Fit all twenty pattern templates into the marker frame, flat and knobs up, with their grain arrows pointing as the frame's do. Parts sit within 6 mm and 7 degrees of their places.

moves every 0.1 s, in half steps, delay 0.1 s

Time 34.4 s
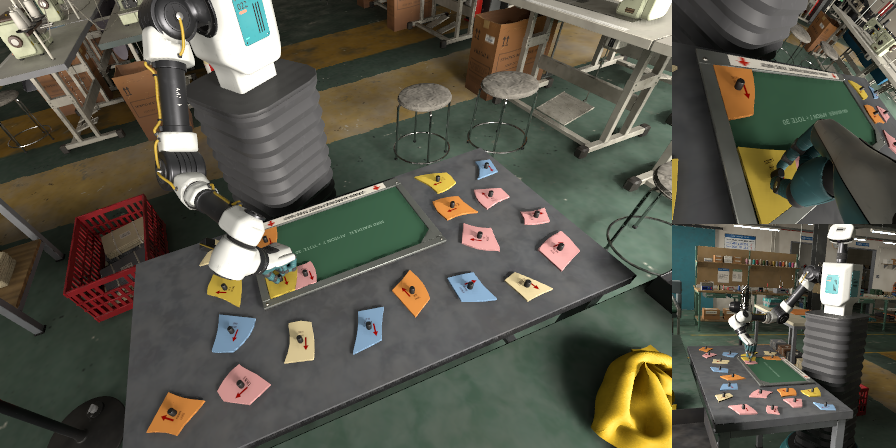C546 R442677377499600499549502587001t515536625i516559626m506544565r490542558l478541553e391619420

hold
R498500501
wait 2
R500498500t501504499i501496499
R501496502t500499500i500499500
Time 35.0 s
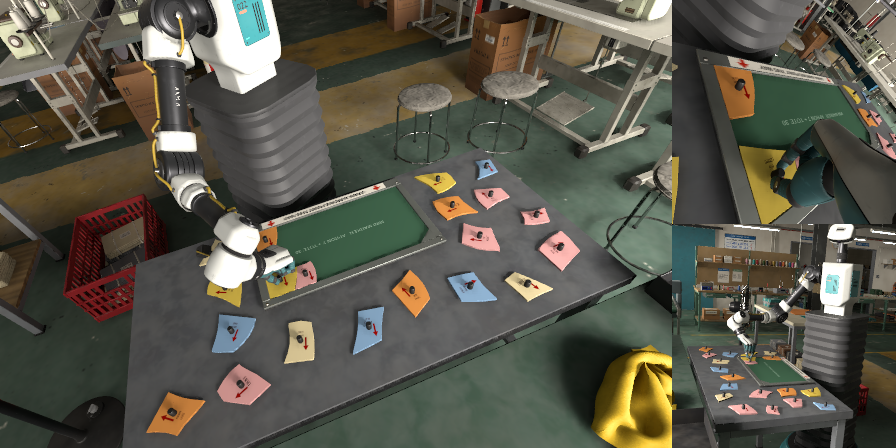C546 R442677376502600502549497587001t515536625i516559626m506544565r490542558l478541553e391617418

Rt500498500i500502500
R499496503t500496500i499504500
R499490503t500490499i499510499m500500502r500500502l500500501
R499482503t500488499i499511499m500498504r500499505l500499504
R501472502t500492499i500508499m500498504r500500504
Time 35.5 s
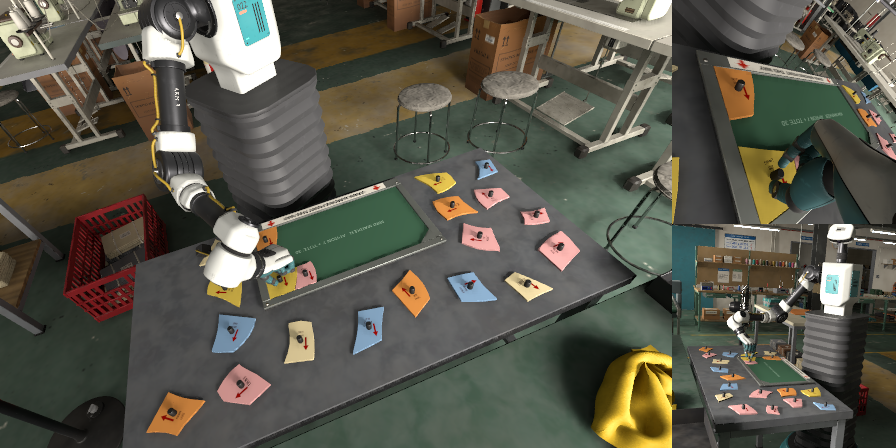C546 R442676376502600502549497587011t515529625i515566626m506544566r490542559l478541554e390617418

R500464500500502500500t500497500i500503500m500498504r500500503l500500503
R498460494500510500500m500500502r500500502l500500502
R495462486500520500500i500499500m500502504
R493476476500536500500m500501502r500500502
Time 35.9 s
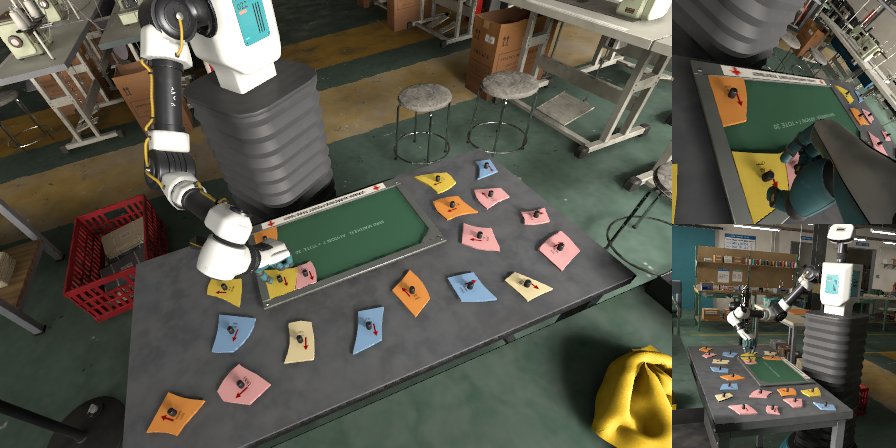C546 R442670375502600502553498585018t515523624i515571626m506542571r490541563l478540558e387616416

R491488465500548500500m500501502l501500501
R490496456500560500500m500501502r500499502
R490498449500568500500l500499501
R487498446500572500500l500499501
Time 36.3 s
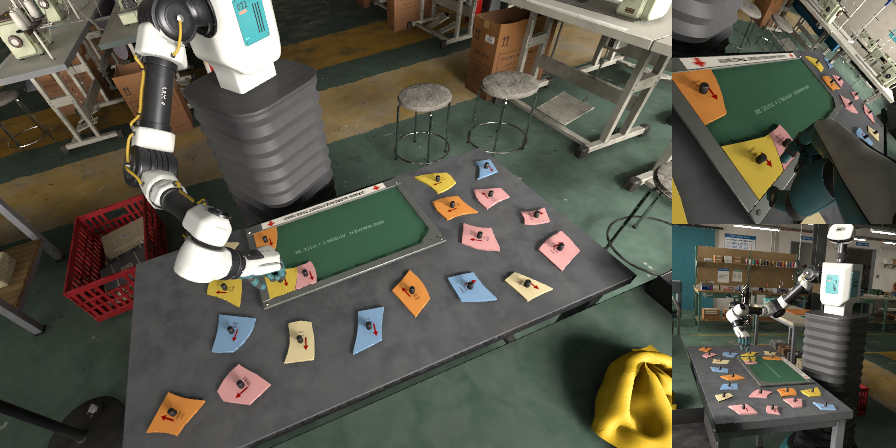C546 R440668367502600501579498561019t515523624i515571625m507543574r490541566l479540559e378611414

R487496446498572501500
R487496446497572499500
R487496446497572499500
R487498446498572501500
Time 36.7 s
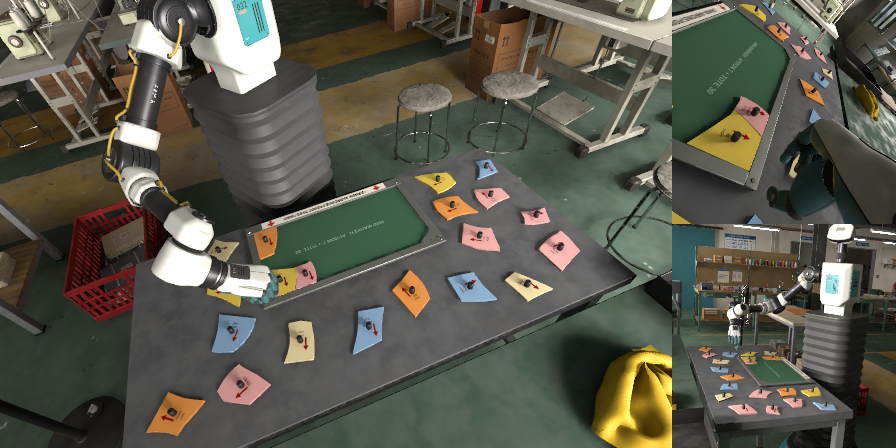C546 R437668356502600501599498514019t515523624i515571625m507544574r490540566l479539560e369606414

R488498447498572501500
R488498447498572501500
R488498447498572501500
R487498446498572501500
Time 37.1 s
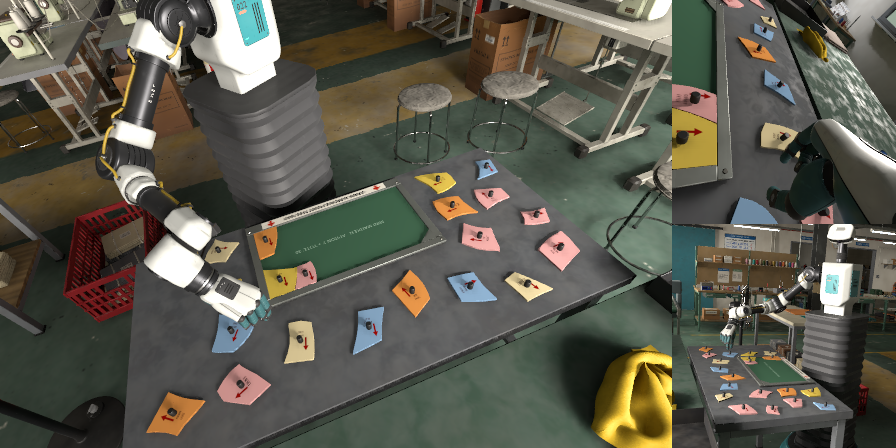C546 R434668344501600500593499465019t515523624i515571625m507544574r490540566l479539560e365606415

R487498446498572501500
R489498445498572501500
R490498446498572501500
R490498446499572503500
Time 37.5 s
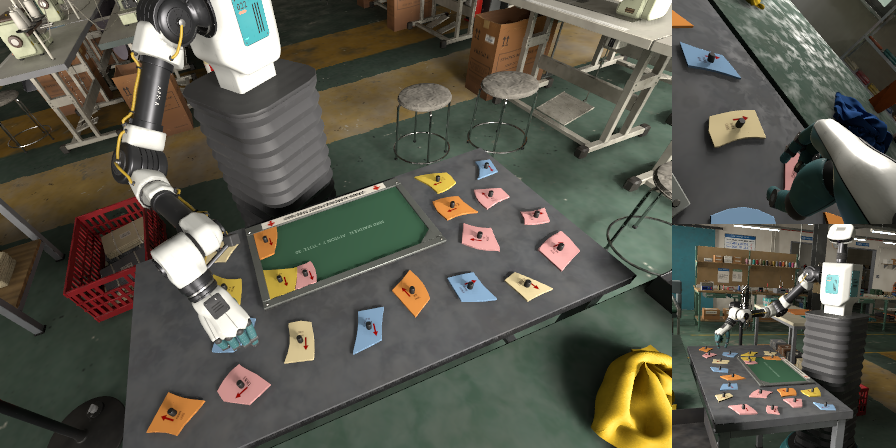C546 R431668333501600500564499424019t515523624i515571625m507544574r490540566l479539560e370611418

R487498446499574503500
R487498446499574503500
R488500447499572503500
R491508455499562503500
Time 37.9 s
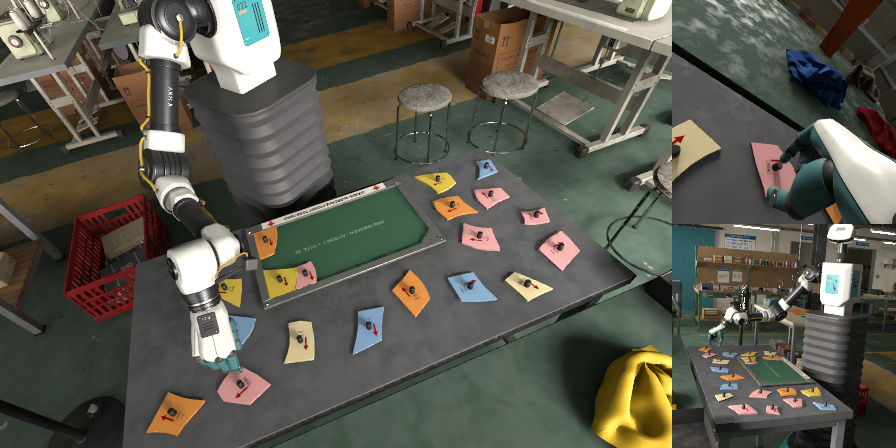C546 R429668321501600500518500402019t515523624i515571625m507544574r490540566l479539560e383615417

R492520464499550503500
R495528475499536503500
R497528485498524501500
R499516496498514501500
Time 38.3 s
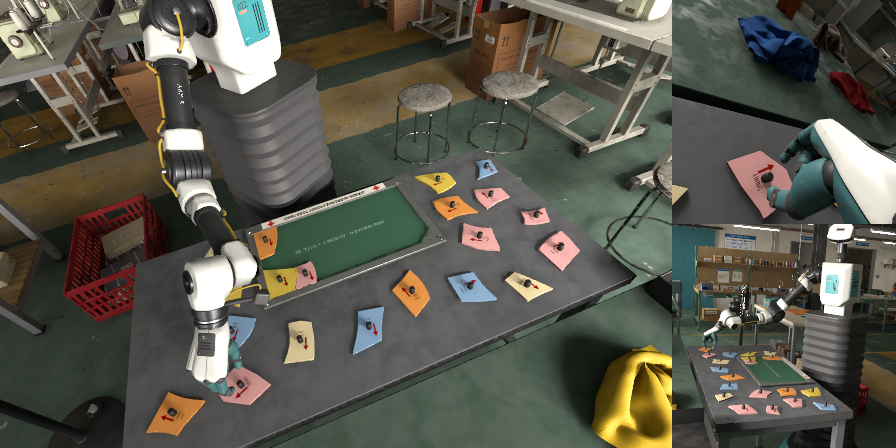C546 R427673313500600501486501401019t515523624i515571625m507544574r490540566l479539560e399614413

hold
hold
R501496504
hold
hold
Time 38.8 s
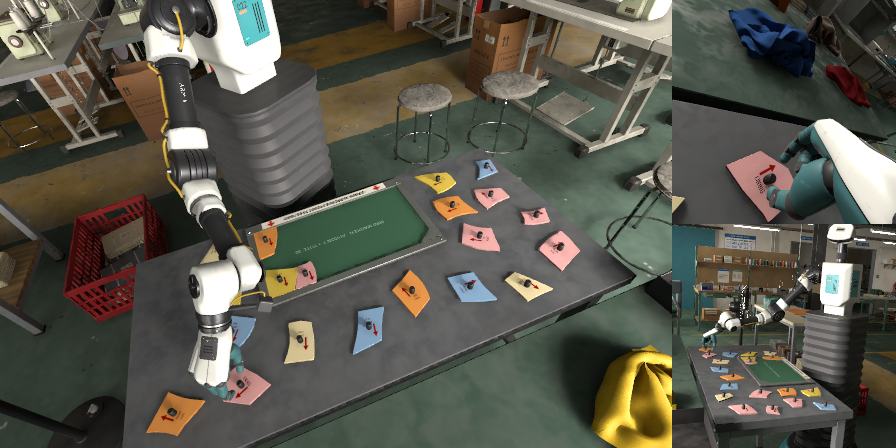C546 R427674313500600500482500402019t515523624i515571625m507544574r490540566l479539560e403614412

R499496503
R499494506
hold
hold
hold
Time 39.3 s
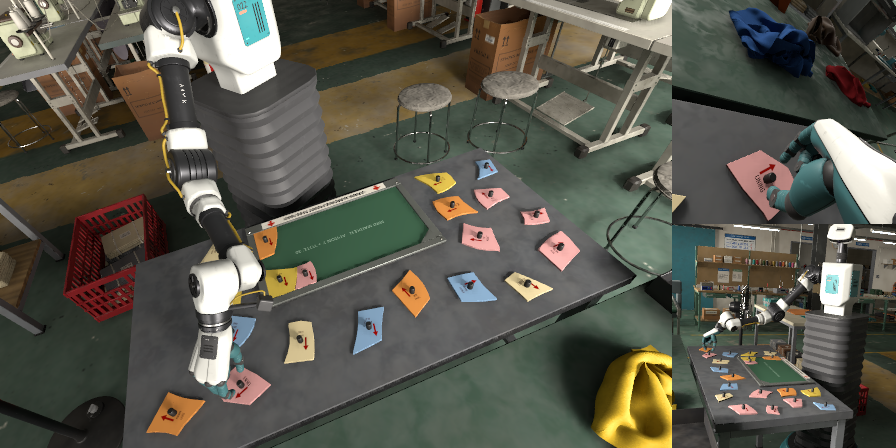C546 R427674313500600500482500402019t515523624i515571625m507544574r490540566l479539560e402614413

R498508501t500505500i500495500
R500520500
R502524503t500505500i500495500
R502516503t500504500i500495500
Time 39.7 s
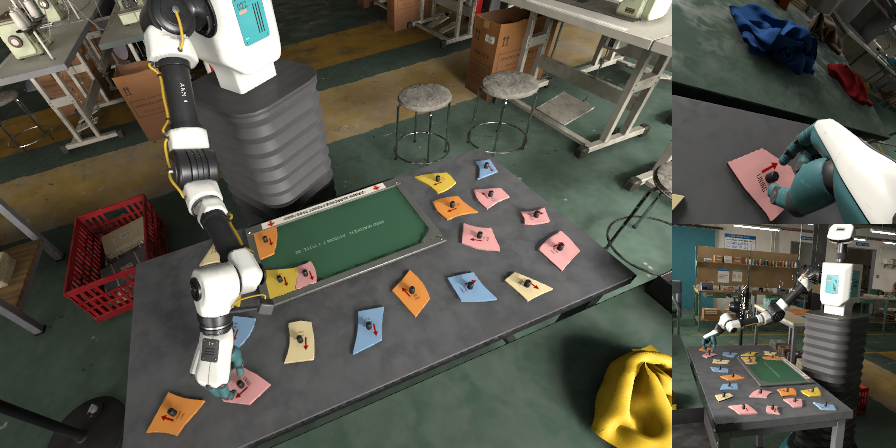C546 R427677313500600500482500402013t515527624i515567625m507544574r490540566l479539560e403614413

R499508503t500504500i500495500
Rt500504500i500495500
Rt500504500i501495500
Rt500504500i501495500
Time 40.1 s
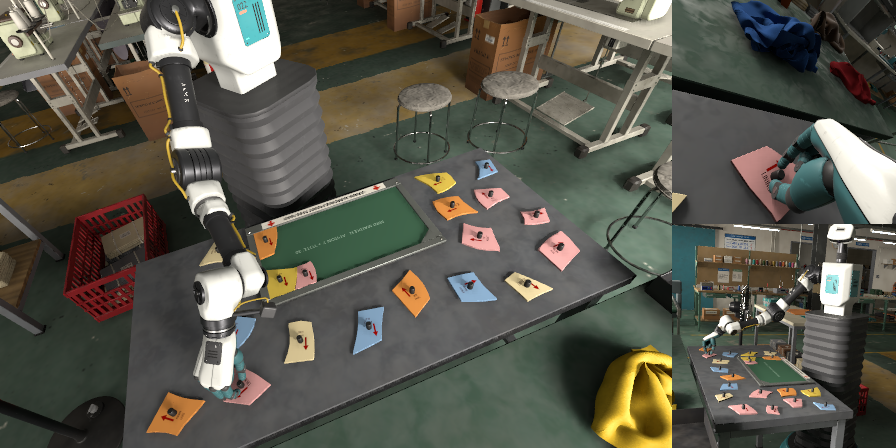C546 R427680313500600500482500402006t515532624i515561626m507544575r490540566l479539560e405614412

Rt500505500i501495500
R501494504t500502499i500498499
R499482503t501506498i501494498m500500498r500500498l500500499
R499468503m500500497r500500497l501500497
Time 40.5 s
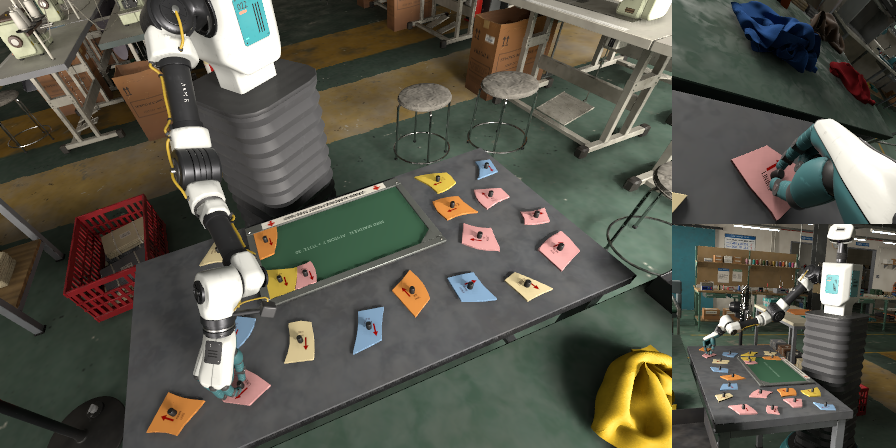C546 R427679313500600500482500402003t515534625i516559626m506544575r490540566l479539560e405614412

R499452503t501507498i501493498
R501446504m500500497r500500497l501500497
R499452503m500500497r500500497l500500498
R499466503t500506498m500500497l500500498
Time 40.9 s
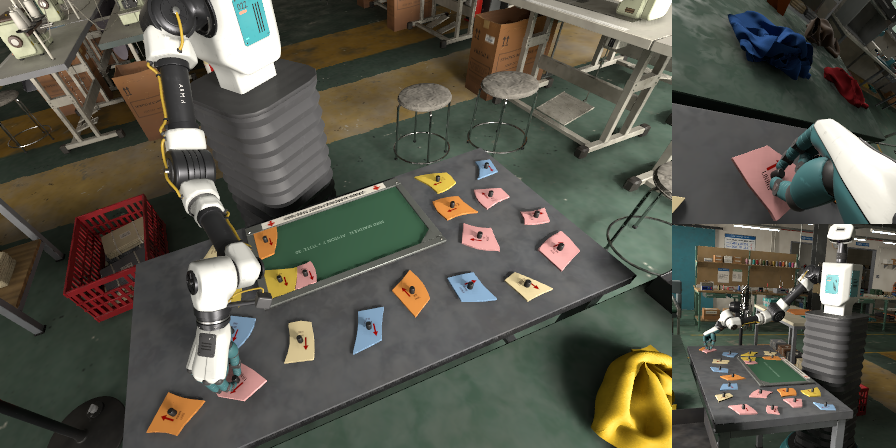C546 R427671313500600500482500402002t515534624i516558626m507544571r491540562l479539556e401614413

R499480503m500500497r500501497l500501498
hold
Rm500500497r499501498
Rr499501499l500501499
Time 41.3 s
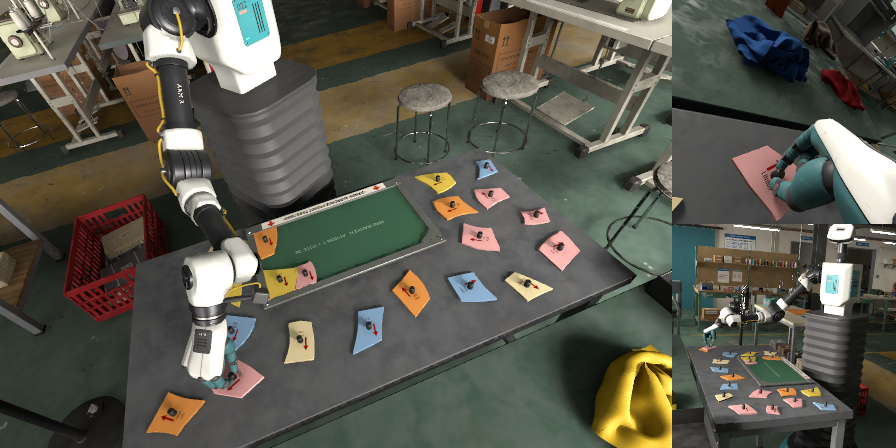C546 R427668313500600500482500402002t515534624i516558625m507544567r490541559l479540554e399614412

hold
B501503505
B505512519
B510524537
B514534552
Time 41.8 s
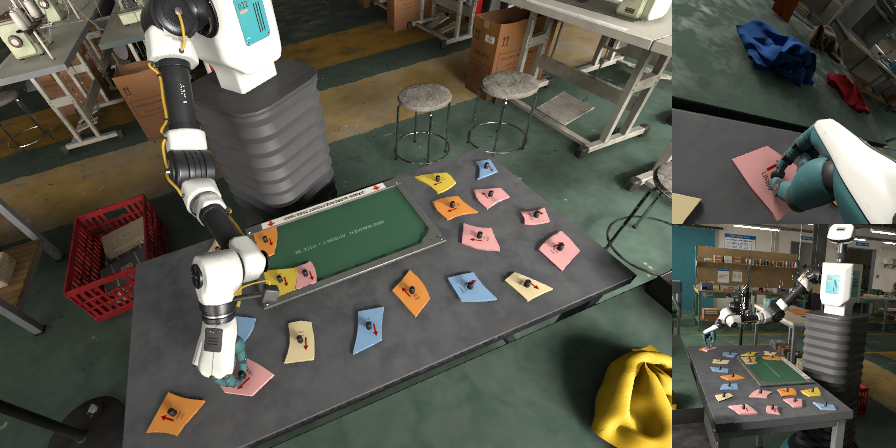C546 R435668314501600500486500401002t515534624i516558625m507544566r490542558l478541553e403614413

B516540559
R508496504 B516540558
B515535551
B510524537
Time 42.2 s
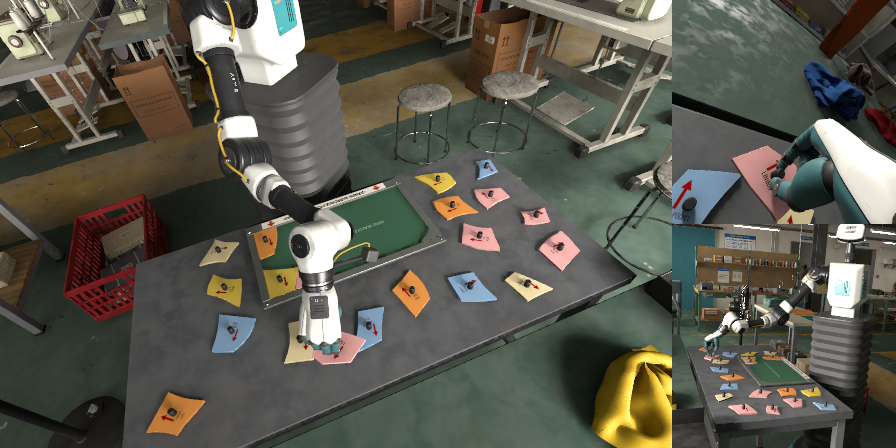C546 R484667328500600500502500400002t515534624i516558625m507544566r490542558l478541553e432614419

B505512519
B504507513
B510512524
B517522542
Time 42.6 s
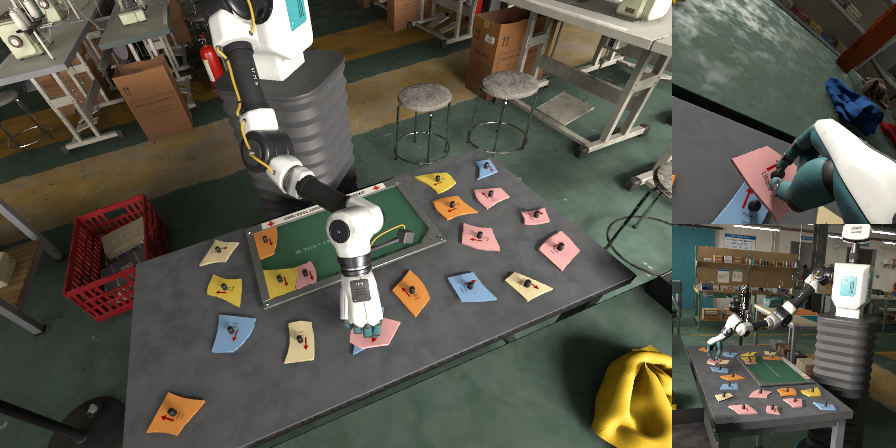C546 R499668334500600500509500400002t515534624i516558625m507544566r490542558l478541553e446614422

B523530556
B526533561
B525533560
B521528550
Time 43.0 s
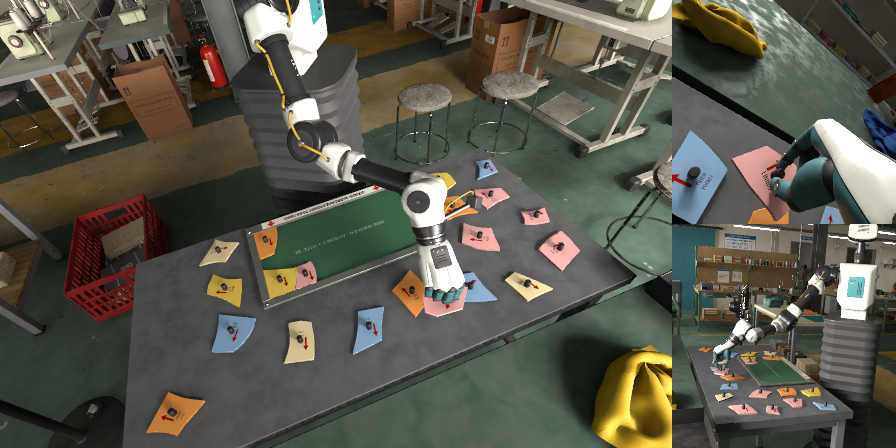C546 R544667353500600500525500403002t515534624i516558625m507544566r490542558l478541553e473614430

B514518534
B506507515
hold
hold
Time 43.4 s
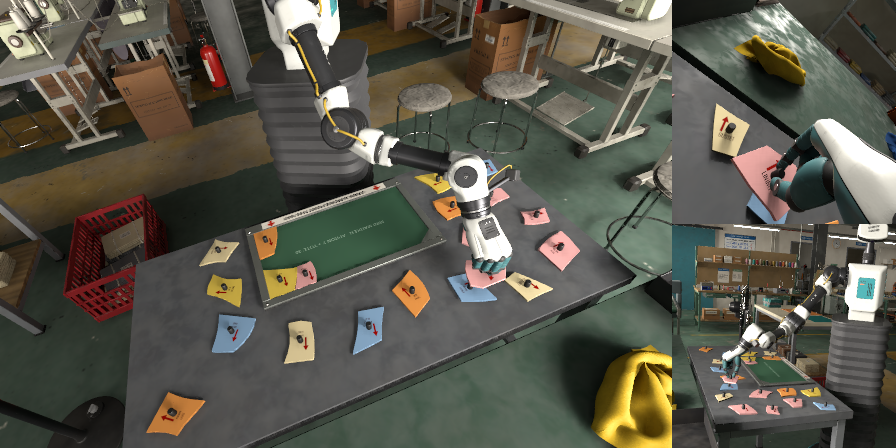C546 R564667365500600500533500405002t515534624i516558625m507544566r490542558l478541553e490614437

hold
hold
hold
hold
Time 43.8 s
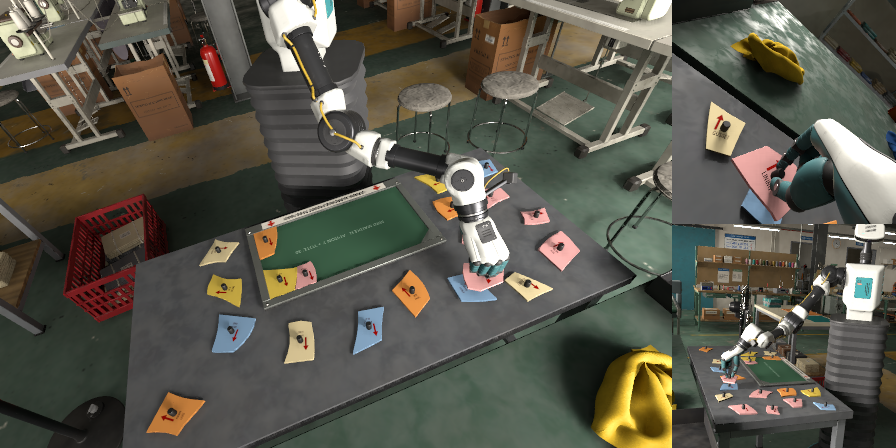C546 R563668363500600500533500405002t515534624i516558625m507544566r490542558l478541553e491614437

hold
hold
hold
hold
